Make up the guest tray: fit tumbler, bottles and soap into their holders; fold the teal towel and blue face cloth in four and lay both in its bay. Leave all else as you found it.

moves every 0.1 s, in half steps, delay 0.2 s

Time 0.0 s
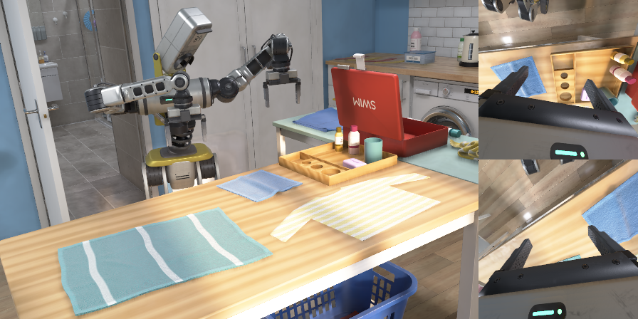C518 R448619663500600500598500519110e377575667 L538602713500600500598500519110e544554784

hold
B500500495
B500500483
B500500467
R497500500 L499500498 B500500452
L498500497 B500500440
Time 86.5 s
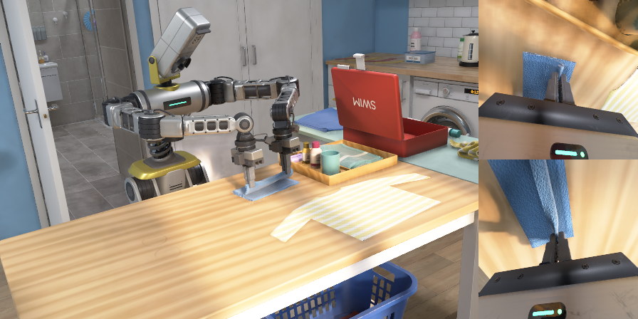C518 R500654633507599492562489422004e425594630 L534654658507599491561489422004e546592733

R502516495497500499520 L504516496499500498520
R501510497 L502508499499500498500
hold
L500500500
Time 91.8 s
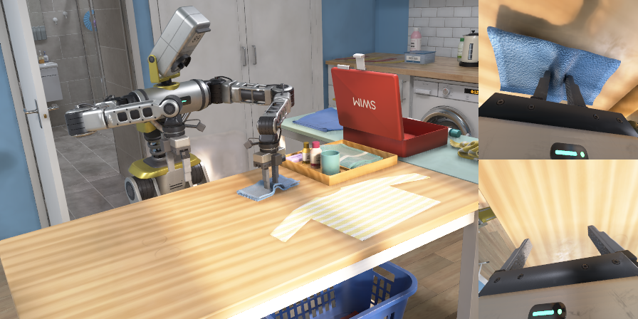C518 R445629610500600500550500414110e374582619 L518659648500600500577500564020e538595717

L499502503501500502490
L499504503501500502494
L499504503500500500494
L501504502502500499494
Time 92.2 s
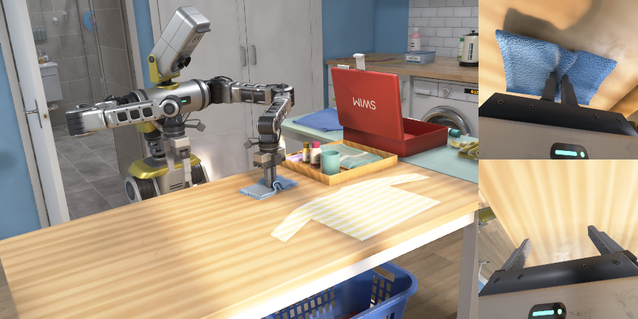C518 R445629610500600500550500414110e374582619 L518659649500600500577500564011e539595717

hold
hold
L498502501500500500500
hold
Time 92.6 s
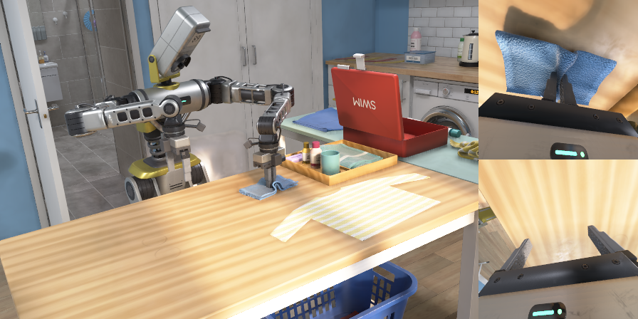C518 R445629610500600500550500414110e374582619 L518659649500600500576500564008e539595717

hold
L501474502
L501446502e504470504
L500426504e504460509
L502420513500498500500e505462511
L507414528500494500500e513458529
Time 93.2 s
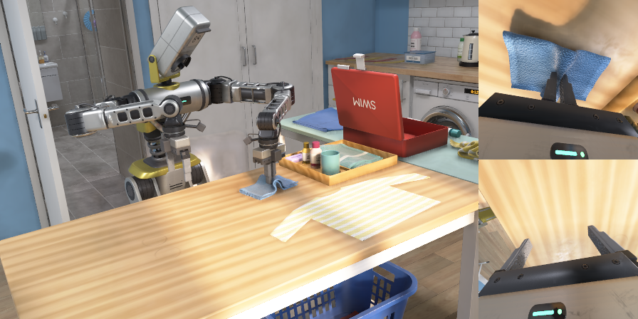C518 R445629610500600500550500414110e374583619 L518650649500600500576500564008e539590718

L514410545500490500500
L519418560500486500500
L524430571501482502500
L534450586501468502500
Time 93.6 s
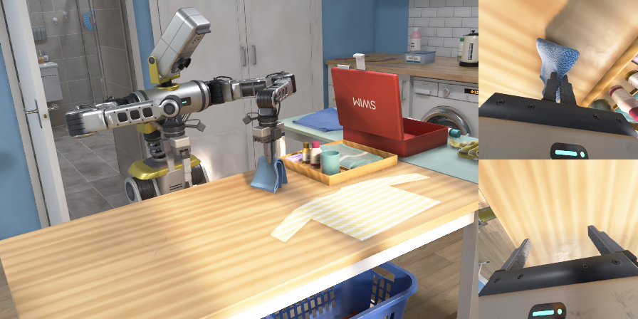C518 R445629610500600500550500414110e374583619 L520633656500600499573500568008e543582727

L543466599502454499500
L550480607502446499500
L551486611501446502500e512504617
L550490613501446502500e502506620
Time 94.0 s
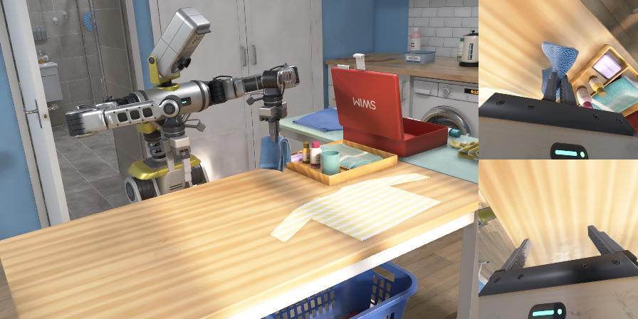C518 R445629610500600500550500414110e374583619 L529623679500600500548500588008e548580747

L550490613502446499500
L554490612502446499500
L558492607500448500500
L563498598501450502500
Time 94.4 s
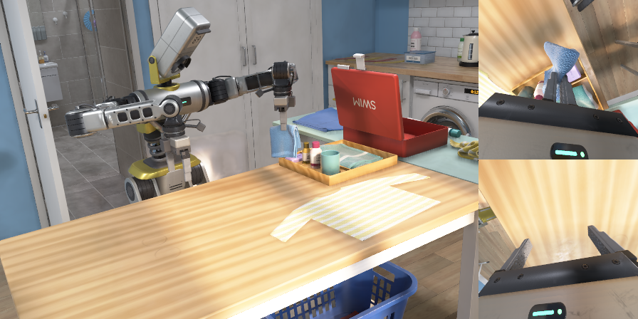C518 R445629610500600500550500414110e374583619 L539621700500600500516500599008e547583773

L570502586503454501500
L576506571502460499500
L582512560502464499500
L585514553502466499500
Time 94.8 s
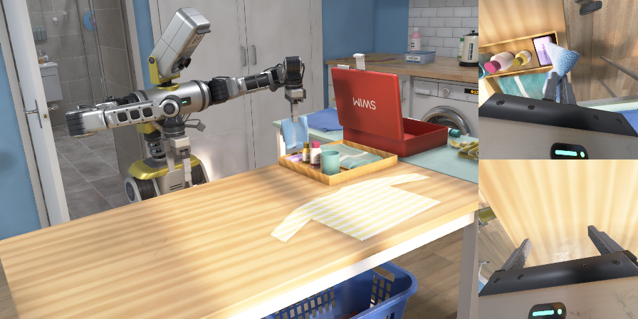C518 R445629610500600500550500414110e374583619 L553621720500600500480500598008e541589789

L585514549502468499500
L575514543500472500500
L559512533499478498500
L534506519501486497500
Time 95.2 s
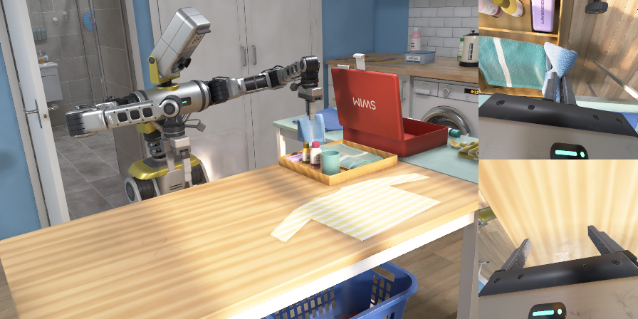C518 R445629610500600500550500414110e374583619 L571624732499600500457500590008e539590793

hold
hold
L500500500500500500500
L500500500
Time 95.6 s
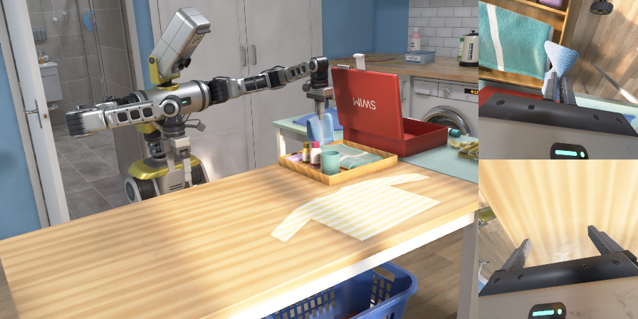C518 R445629610500600500550500414110e374583619 L577625735500600500450500587008e539590793

hold
hold
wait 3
L515510472
L532520444
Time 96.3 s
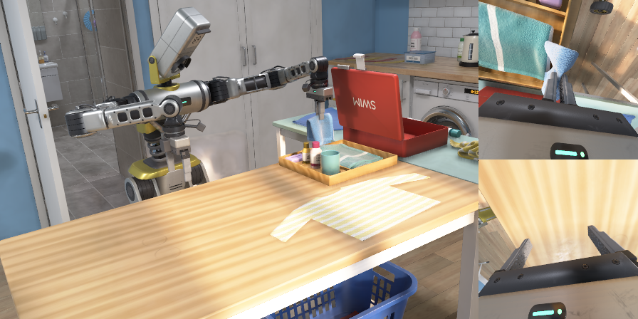C518 R445629610500600500550500414110e374583619 L577625735500600500450500587008e539591793

L540526428
L542528427e527480428
L543530429e524484427
L543528429499498498500e520492425
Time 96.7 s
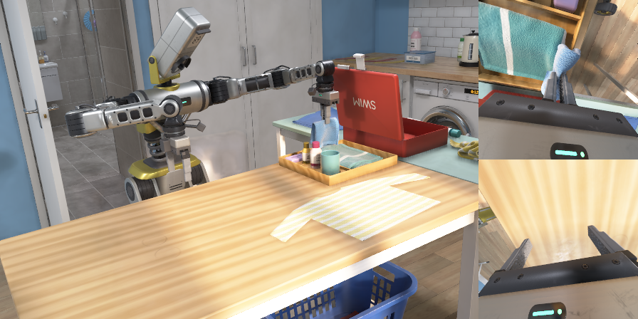C518 R445629610500600500550500414110e374583619 L584630722499600501450499587008e545588780

L539536431e517500422
L536538435e511502425
L533542441
L531542446496498497500
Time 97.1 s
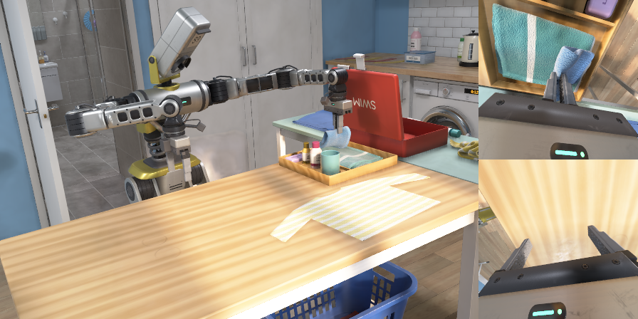C518 R445629610500600500550500414110e374583619 L592636708500600500450499587008e549587763

L528544450
L527542455494500496500
L523538461494500496500
L519530470496500496500
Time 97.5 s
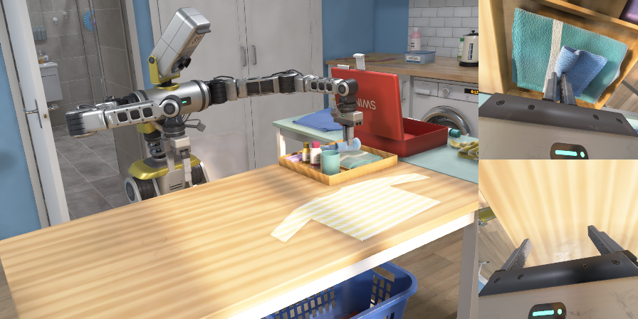C518 R445629610500600500550500414110e374583619 L599647696501600498450502587008e549590749

L511518481
hold
hold
hold
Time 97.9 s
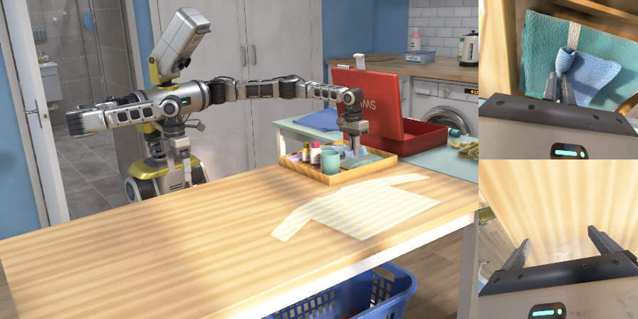C518 R445629610500600500550500414110e374583619 L602651692502600496450505587008e548592744

L500500500498500501522
hold
hold
hold
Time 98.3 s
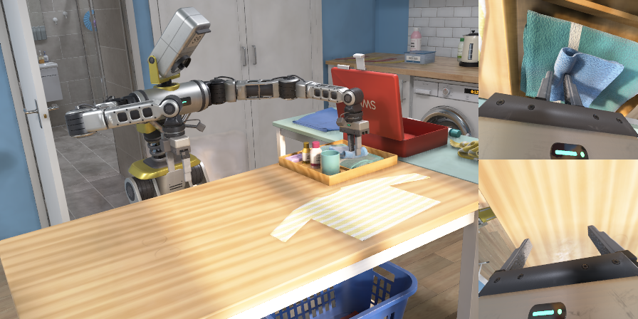C518 R445629610500600500550500414110e374583619 L602651692502600495451505587030e548592744

hold
L503484496
L504458494500500500529
L489432501502504499500
L471418519503510501540
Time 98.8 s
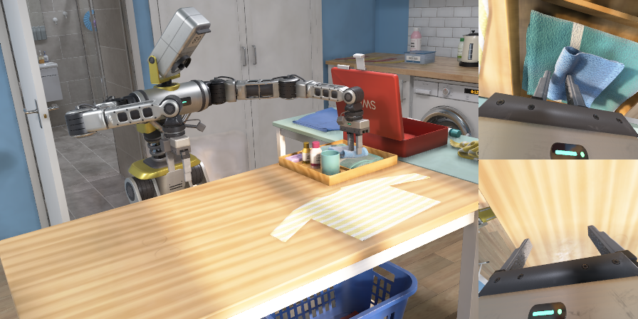C518 R445629610500600500550500414110e374583619 L602645691502600495451505587054e548591743

L456412533505516502531e501458560
L450410539505518502532
L452420538505516502500
L460434531504514503500
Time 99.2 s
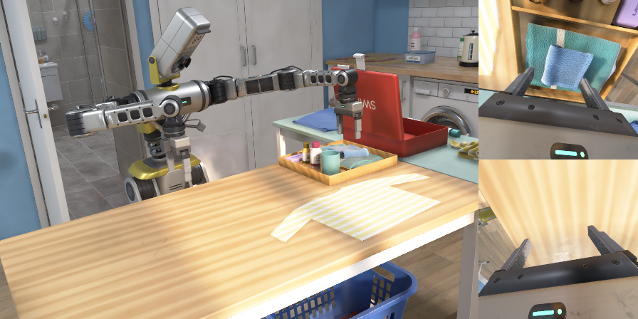C518 R445629610500600500550500414110e374583619 L593626698501600498461502592110e549583754

L476460519504510503500
L490484507
hold
hold
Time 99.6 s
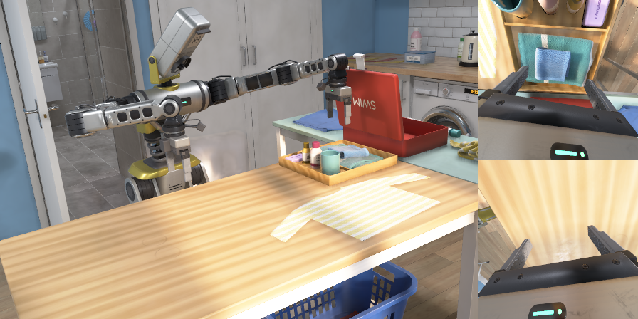C518 R445629610500600500550500414110e374583619 L588619701500600500466500594110e548580759

hold
hold
hold
hold
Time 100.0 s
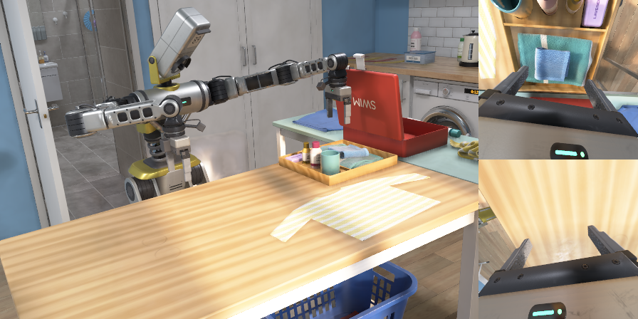C518 R445629610500600500550500414110e374583619 L588619701500600500466500594110e548580759

hold
hold
hold
hold
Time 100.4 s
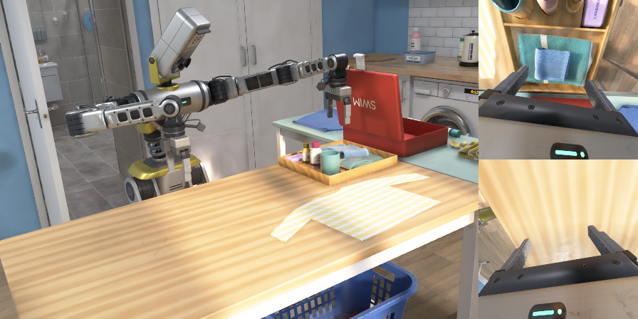C518 R445629610500600500550500414110e374583619 L588619701500600500466500594110e548580759

done
